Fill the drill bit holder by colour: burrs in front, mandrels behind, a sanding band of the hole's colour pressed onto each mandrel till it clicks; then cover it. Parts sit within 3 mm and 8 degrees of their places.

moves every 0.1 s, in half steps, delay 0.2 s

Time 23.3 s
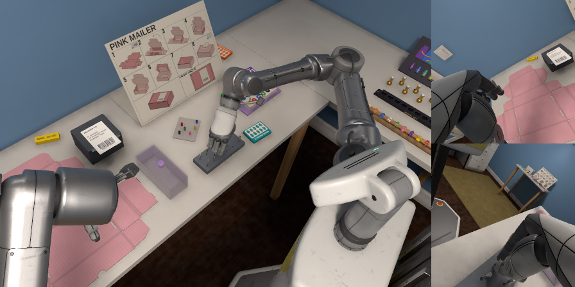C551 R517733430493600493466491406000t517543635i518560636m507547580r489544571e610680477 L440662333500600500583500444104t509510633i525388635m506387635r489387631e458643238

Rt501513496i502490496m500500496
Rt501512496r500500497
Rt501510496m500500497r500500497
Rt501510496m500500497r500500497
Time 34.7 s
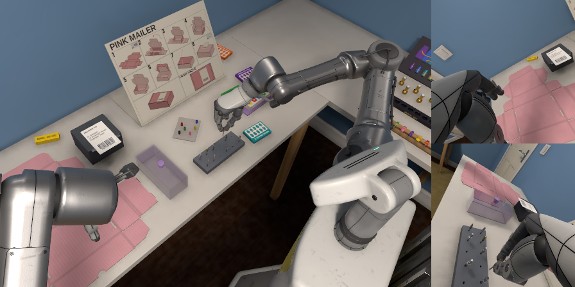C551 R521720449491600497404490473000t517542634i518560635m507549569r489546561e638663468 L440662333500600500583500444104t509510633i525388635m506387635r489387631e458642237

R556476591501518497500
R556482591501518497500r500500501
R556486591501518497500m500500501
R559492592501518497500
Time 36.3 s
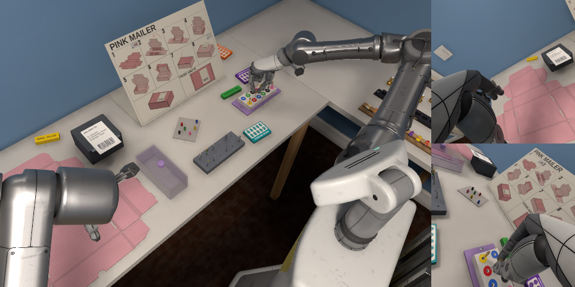C551 R549725495494600499401494508000t517542634i517560635m507548571r489546563e650647456 L441661333500600500583500444104t509510633i525388635m506387635r489387631e458642238

hold
R501496497
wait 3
R501506497
R502514499
R502518499
R502518499t501504499i501497499
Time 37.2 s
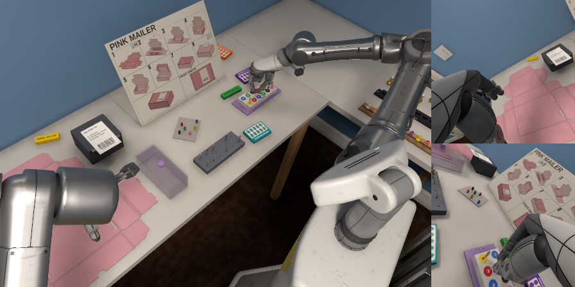C551 R549726495494600499401494508000t517542634i517560635m507548571r489546563e650647456 L441661333500600500583500444104t509510633i525388635m506387635r489387631e458642238

R501518497500502500500t500501500i500499500
R501516497t500499500i500501500
R501510497
Rt500499500
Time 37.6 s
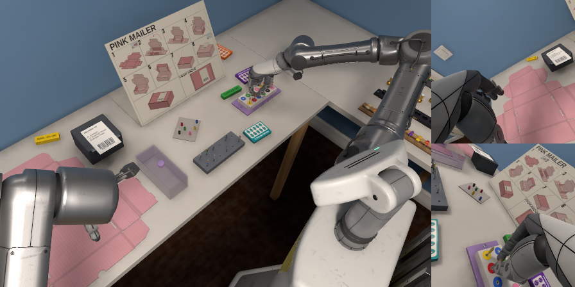C551 R549731495494600499401494509000t517541635i517561636m507548571r489546563e649649458 L441661333500600500583500444104t509510633i525388635m506387635r489387631e458642238

R502498499t500499500i500501500
Rt499497500i499503500
hold
Rt500497500m500500502r500499502
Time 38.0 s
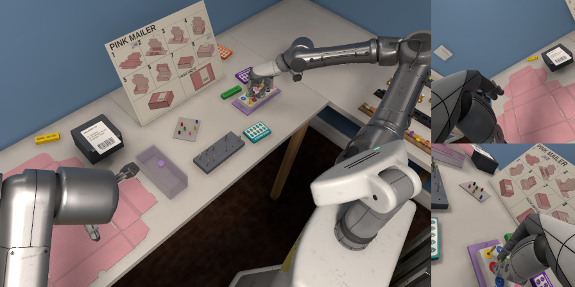C551 R549731495494600499401494509000t517539635i517562635m507548571r489546563e649650458 L441661333500600500583500444104t509510633i525388635m506387635r489387631e458642238

Rm500501504r500498505
R501494497i500501500m500501504r500499506
R501476497i500501500m500501504r500499505
R498456495r500500503
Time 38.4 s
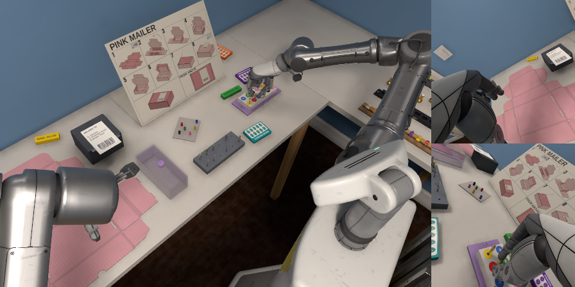C551 R549731495494600499401494509004t516537634i517564635m507548574r489544566e649650458 L441661333500600500583500444104t509510633i525388635m506387635r489387631e458642238

R485442476m500500502r500499502
R469446450m500500502
R452464427
R440486415m500499501
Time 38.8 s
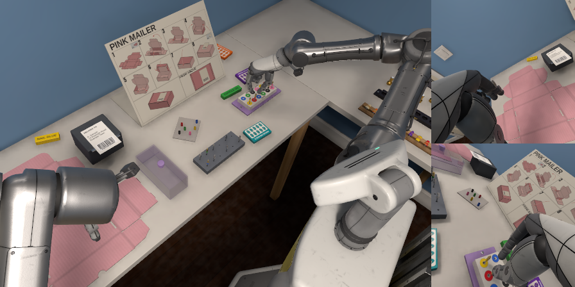C551 R546722491494600499401494509004t516536634i517565635m507549577r489543571e650646456 L441661333500600500583500444104t509510633i525388635m506387635r489387631e458642238

R437500408m499499501
R438502410499498503500
R444500420499490503500m500499501
R455500433501480502500m500499501e465548533
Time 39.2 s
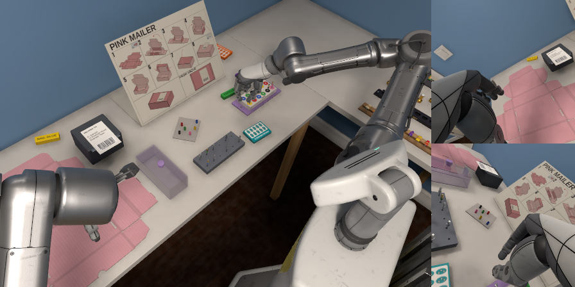C551 R535720475494600499401494509004t516536634i517565635m507548579r489543571e648650459 L440662333500600500583500444104t509510633i525388635m506387635r489387631e458642238

R466502447500472500500
R472502458500466500500
R475502463498462501500
R476502465499460503500
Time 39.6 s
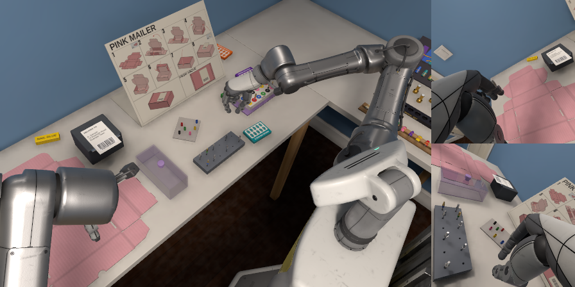C551 R525721462494600499401494491003t516536634i517565635m507547580r489543571e641661466 L440662333500600500583500444104t509510633i525388635m506387635r489387631e458642238

R475502463501460502500
R477502462500462500500
R477500462500462500500
R477502462500462500500
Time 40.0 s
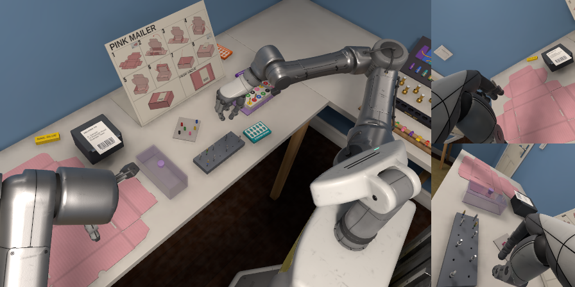C551 R520722454494600497407493464003t516536634i517565635m507547580r489543571e633668471 L441661333500600500583500444104t509510633i525388635m506387635r489387631e458642238

R475504463500462500500
R475504463500462500500
R476502465500462500500
R477504462500462500500
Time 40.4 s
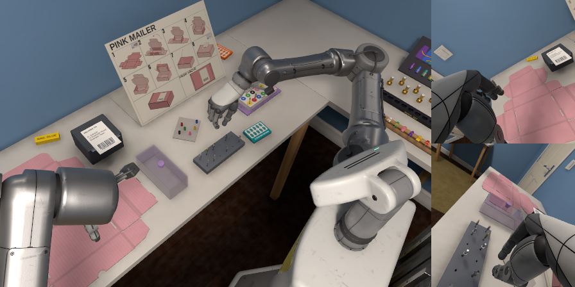C551 R515723447495600496420493440003t516536634i517565635m507547580r489543571e623676475 L440662333500600500583500444104t509510633i525388635m506387635r489387631e458642238

R477504462500462500500e435530512
R475504463500462500500e434528510
R476502465500462500500e428526506
R475504463500462500500e429528503 Le499500503
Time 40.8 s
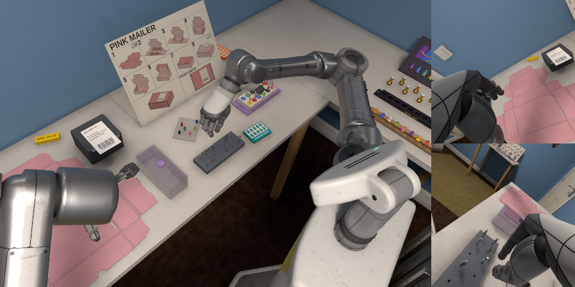C551 R509724440496600495440493421003t516536634i517565635m507547580r489543571e610682477 L440661333500600500583500444104t509510633i525388635m506387635r489387631e458642238

R477504462500462500500
R478502466500466500500
R488502479500478500500
R496500491
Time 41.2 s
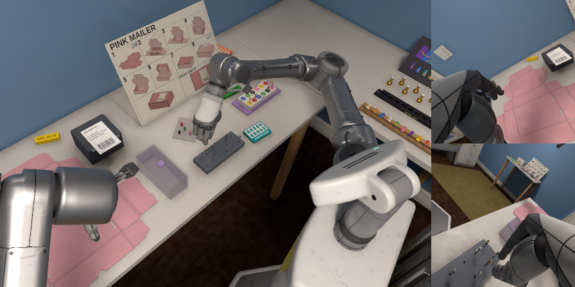C551 R505725433498600494460493409003t516536634i517565635m507547580r489543571e599686477 L440661333500600500583500444104t509510633i525388635m506387635r489387631e458642237

hold
R502498499
hold
hold
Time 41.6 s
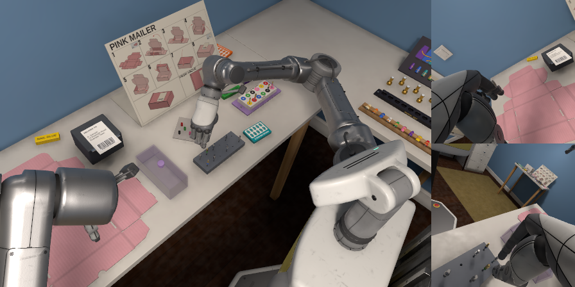C551 R504725432498600494466493406003t516536634i517565635m507547580r489543571e594688477 L440661333500600500583500444104t509510633i525388635m506387635r489387631e458642237

hold
R503500501
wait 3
R509514496500500504500
R514532492497500508500
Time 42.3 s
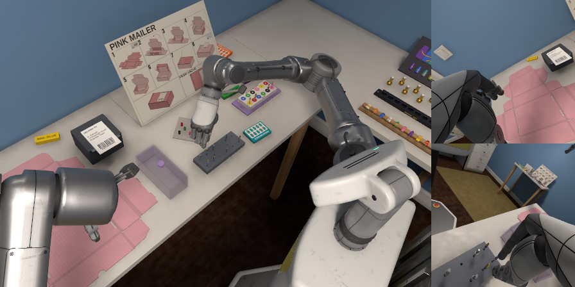C551 R504725432498600494466493406003t516536634i517565635m507547580r489543571e594688477 L440662333500600500583500444104t509510633i525388635m506387635r489387631e458642237

R515540493
R507534497
R502520499
R499508498
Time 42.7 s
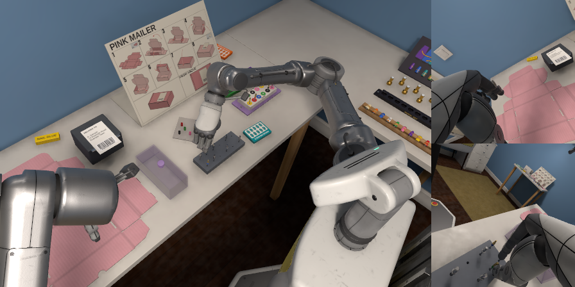C551 R506731431495600492466491406003t516536634i517565635m507547580r489543571e598691477 L441661333500600500583500444104t509510633i525388635m506387635r489387631e458642237

hold
Rt500502500i500499500
Rt501505500i500496500
Rt501505500
Rt501505500i501496500
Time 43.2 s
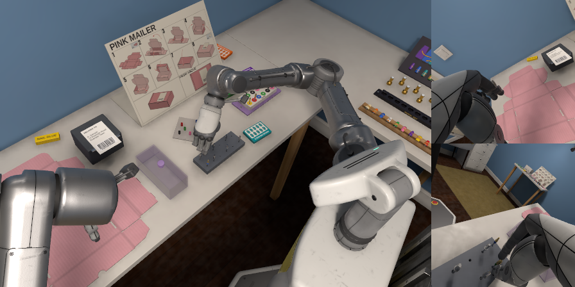C551 R505733431495600492466491406002t516537634i517565635m507547580r489543571e598692477 L440662333500600500583500444104t509510633i525388635m506387635r489387631e458642237

Rt501505500i501495500
Rt500501500i500498500
Rt500504498i500496498
Rt501508496i501492496m500500497r500500497
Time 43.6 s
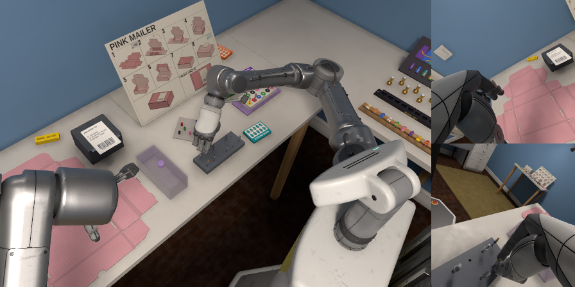C551 R505733431495600492466491406000t517542635i518561636m506547580r489543571e598692477 L440662333500600500583500444104t509510633i525388635m506387635r489387631e458642237

Rt501510496i502491496
Rt501510497m500500496r500500497
Rt500509497m500500497r500500497
Rt501509497m500500497r500500497
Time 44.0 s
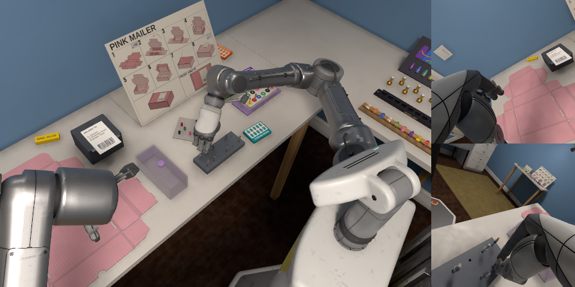C551 R505733431495600492466491406000t517543634i518559635m507547577r489543568e598692477 L440662333500600500583500444104t509510633i525388635m506387635r489387631e458642237

Rt501509497m500500497r500500497
Rt501507498i501494498
Rt500502499i500498499m500500501r500500501
Rt500499500i500501500
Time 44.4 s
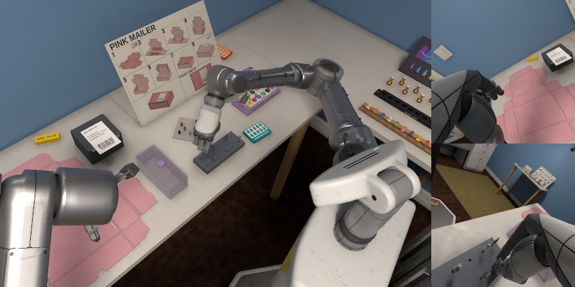C551 R505733431495600492466491406000t517543634i518560635m507547573r489543565e598692477 L440662333500600500583500444104t509510633i525388635m506387635r489387631e458642237

hold
Rt500499500
Rt500499500i500501500
Rt500498500i500502500
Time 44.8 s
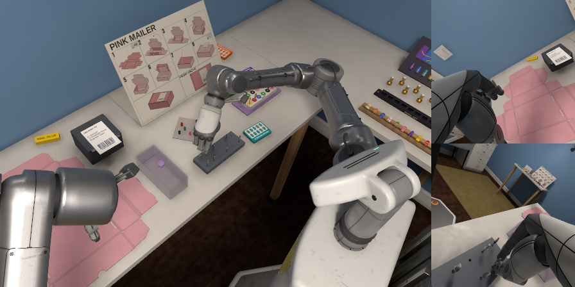C551 R505733431495600492466491406000t517541634i518561635m507547575r489543566e598692477 L440662333500600500583500444104t509510633i525388635m506387635r489387631e458642237

hold
Rt500497500m500500501r500500501
Ri499501500m500500502r500500503
Rt500497500i499502500m500500502r500500504
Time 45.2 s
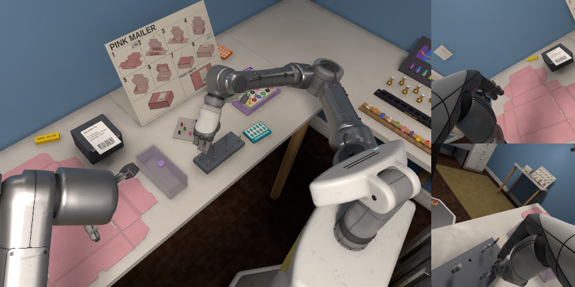C551 R505733431495600492466491406000t517539634i518563635m507547575r489543566e598692477 L440662333500600500583500444104t509510633i525388635m506387635r489387631e458642237

Rm500500502
Rm500500502r500500502
Rm500500502
Rm500500502r500500501
R502496499
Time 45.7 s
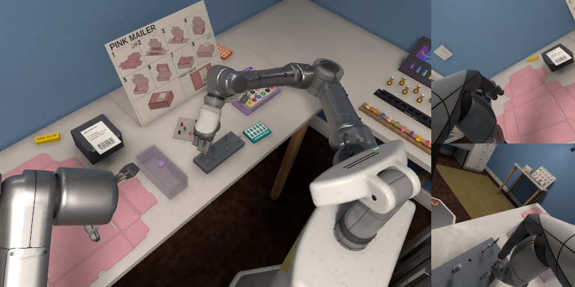C551 R505733431495600492466491406003t516536634i517565635m507547579r489543571e598692477 L440662333500600500583500444104t509510633i525388635m506387635r489387631e458642237

R502482499
R500466500501500497500
R495458502503500497500
R490462507504500494500
R491476504
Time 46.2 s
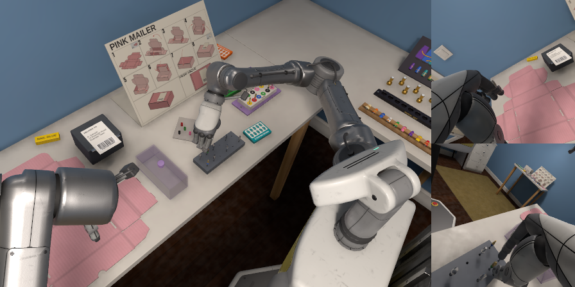C551 R505728431496600493466492406004t516536634i517565635m507547580r489543571e596690477 L441662333500600500583500444104t509510633i525388635m506387635r489387631e458642237

R496490502
hold
hold
hold
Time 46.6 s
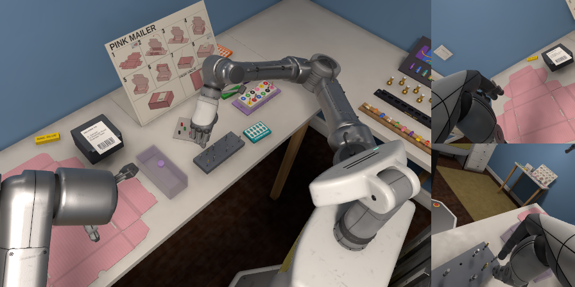C551 R504725432498600494466494406004t516536634i517565635m507547580r489543571e594688477 L440662333500600500583500444104t509510633i525388635m506387635r489387631e458642237

R502498499
R509508496501500506500
R521524493499500518500
R523536492498500521500e550516499
R515538493499500513500
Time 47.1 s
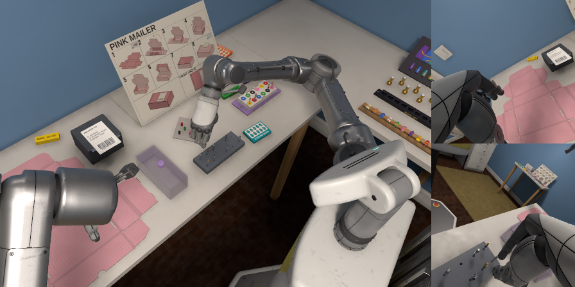C551 R504726431495600494466493406004t516536634i517565635m507547580r489543571e598689477 L440662333500600500583500444104t509510633i525388635m506387635r489387631e458642237

R503530497
R499516498
hold
hold
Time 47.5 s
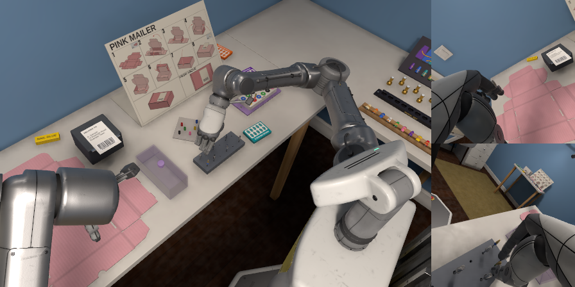C551 R506733431487599494467490406004t516536634i517565635m507547580r489543571e602692477 L440661333500600500583500444104t509510633i525388635m506387635r489387631e458642237

Rt500502501i500499501
Rt501503501i500497501
Rt501504500i500496500
Rt501506500i500494500
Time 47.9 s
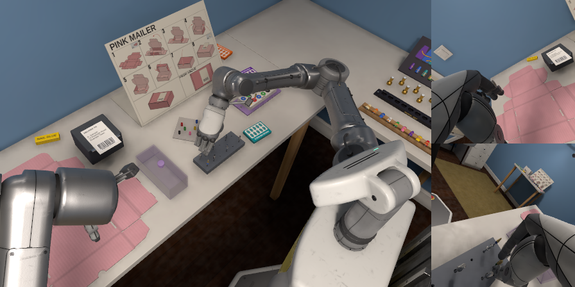C551 R506733430487599494467490406003t516537634i517565636m507547580r489543571e602692477 L441662333500600500583500444104t509510633i525388635m506387635r489387631e458642237

Rt501505500i501494500
Rt501505500i501494500
Rt500503498i501495498
Rt501508497i502491496m500500497r500501498
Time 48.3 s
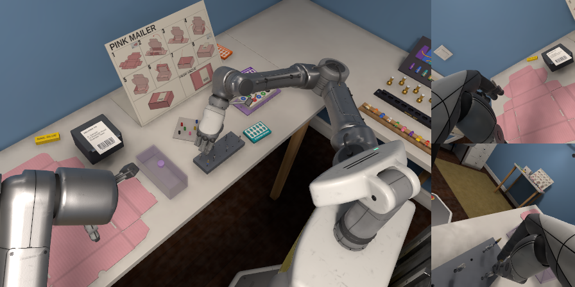C551 R506733430487599494467490406000t517541635i517560637m507547580r489543571e602692477 L440662333500600500583500444104t509510633i525388635m506387635r489387631e458642237

Rt501512495i502488495r500500497
Rt501512496i501489496m500500496r500500497
Rt501513496i501489496m500500497r500500497
Rt501512496m500500497r500500497
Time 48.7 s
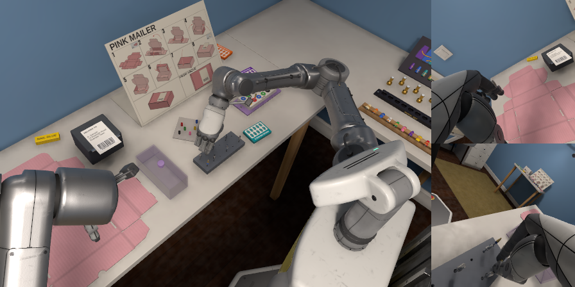C551 R506733431487599494467490406000t517542634i518559636m507547577r489544569e602692477 L440662333500600500583500444104t509510633i525388635m506387635r489387631e458642237

Rt501512496m500500497r500500497
hold
R502498499t501511496i502488495m500500497r500501497
R502488499t501510497i502489496m500500497r500501497
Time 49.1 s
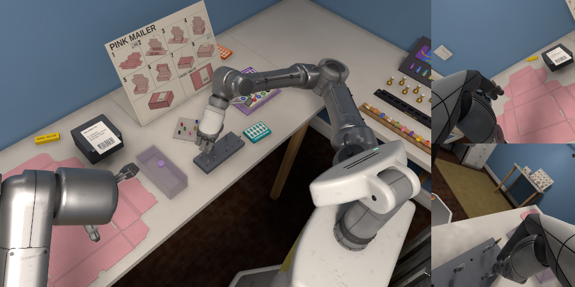C551 R506733431487599494467490406000t517542634i517559636m507548574r489543565e602692477 L440662333500600500583500444104t509510633i525388635m506387635r489387631e458642237

R502470499t501509497i502491497m500500497r500501497
R508450507500506500500t501508498i502492498m500500497r500501498
R520436524500520500500t501507498i501492498m500501498
R534436546499532498500t501507498r500501500
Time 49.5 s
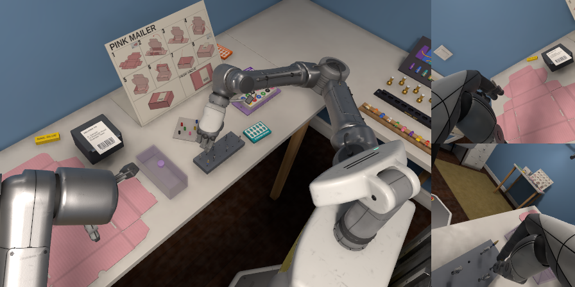C551 R506730431487599494467490406000t517542634i518559636m507548570r489545562e602691477 L440662333500600500583500444104t509510633i525388635m506387635r489387631e458642237

R549446566497538499500t501507498i501493497m500500501
R557460579497540497500i501493497
R560470585498540496500t501506498r500500501e595436477
R560476585498540496500m500500501
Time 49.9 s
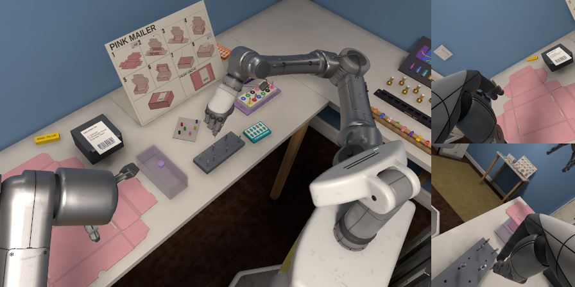C551 R515717443487599496443489418000t517542635i518559636m507548570r489546562e620678475 L441661333500600500583500444104t509510633i525388635m506387635r489387631e458642237

R562482584498540496500
R563490586498542496500i501494498r500500501
R563494588499542498500
R563498588499540498500m500500501
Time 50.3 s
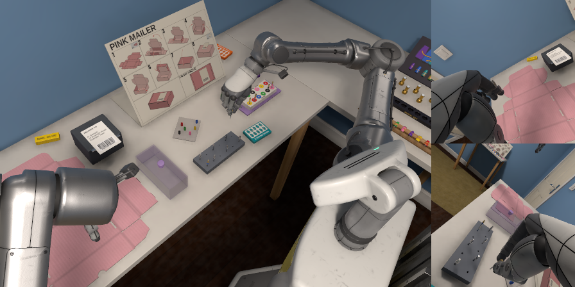C551 R528714461488599498422490438000t517541634i518559636m507548570r489546562e637664468 L441662333500600500583500444104t509510633i525388635m506387635r489387631e458642237

R563498586498540496500
R563502586498540496500
R561504587500540496500
R561504587500540496500
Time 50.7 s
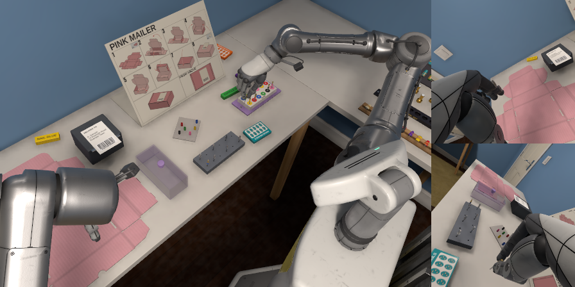C551 R540714479490599499408490463000t517542634i518560636m507548571r489546563e647651459 L441661333500600500583500444104t509510633i525388635m506387635r489387631e458642237

R563506586498540496500
R560516581499540498500
R554530572501540497500
R539542553500532496500
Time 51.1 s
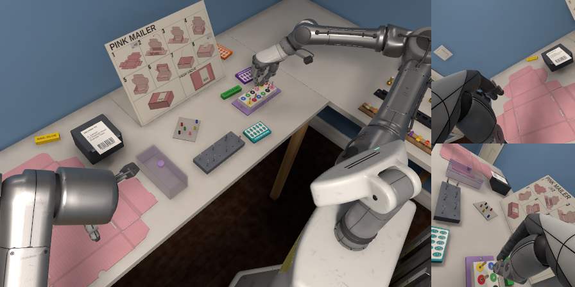C551 R551715495491600500401492487000t517542634i518560636m507548571r489546563e650645455 L441661333500600500583500444104t509510633i525388635m506387635r489387631e458642237

R520548526501522497500
R505540506502512499500
hold
hold
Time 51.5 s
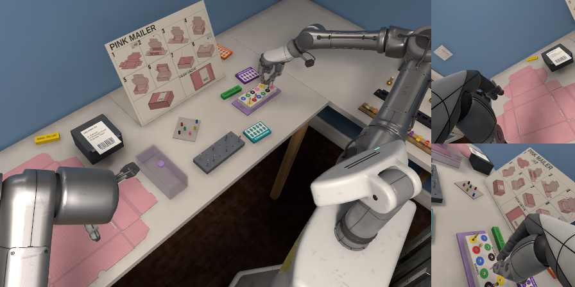C551 R558724505493600501401493508000t517542634i518560636m507548571r489546563e650643454 L441661333500600500583500444104t509510633i525388635m506387635r489387631e458642237

hold
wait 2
R502498495
hold
hold
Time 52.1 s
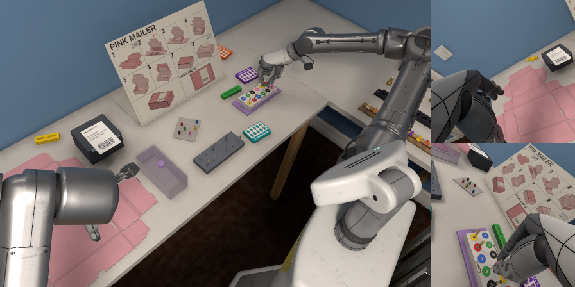C551 R558725505493600502401493509000t517542634i518560636m507548571r489546563e650644454 L441661333500600500583500444104t509510633i525388635m506387635r489387631e458642238

hold
R501506497
R503514497
R503518497
